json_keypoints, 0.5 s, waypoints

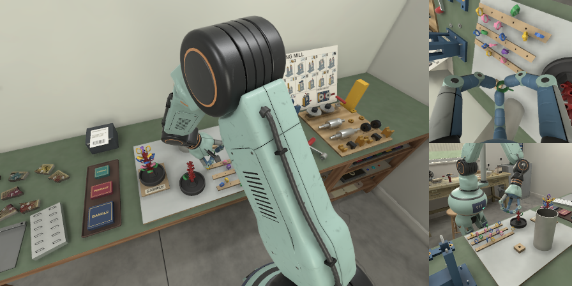R 455 -131 135, 5 -56 -83, 39 77 -50, 19, tips 0 -17 131, 16 7 132, -16 7 132. Base. Camera 37 164 736, 56 -40 -73, -58 -82 0
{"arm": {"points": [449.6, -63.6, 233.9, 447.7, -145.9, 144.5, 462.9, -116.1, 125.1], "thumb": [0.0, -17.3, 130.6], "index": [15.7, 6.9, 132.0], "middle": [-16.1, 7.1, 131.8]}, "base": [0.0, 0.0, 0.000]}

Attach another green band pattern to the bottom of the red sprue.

{"arm": {"points": [438.9, 8.3, 202.2, 443.4, -85.3, 126.3, 448.9, -68.9, 110.0], "thumb": [0.0, -17.6, 131.0], "index": [11.0, 6.5, 129.7], "middle": [-11.7, 6.6, 129.7]}, "base": [0.0, 0.1, 0.000]}
